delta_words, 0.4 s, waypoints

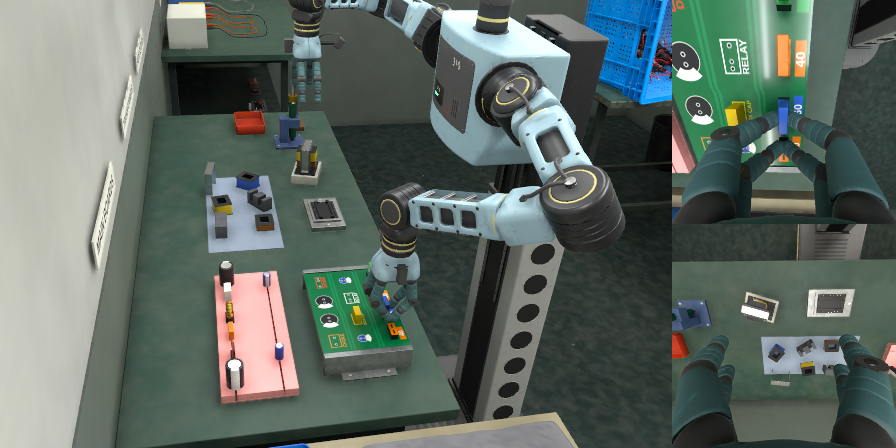R -51 549 1520, 0 100 0, 19 0 -98, 112, tips 19 -66 131, 19 66 131, -19 66 131, -19 -66 131. L 130 757 941, -3 100 0, 98 3 18, 3, tips 18 9 131, 19 -10 130, -19 -6 130, -19 4 130. Base. Camera 826, 2 52 85, 100 -4 0

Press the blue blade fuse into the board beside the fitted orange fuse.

R right 0 tipaway 0 L up 1 near 1 tipright 1 open 7t500505500i500495500m500495500r500505500 B500500500
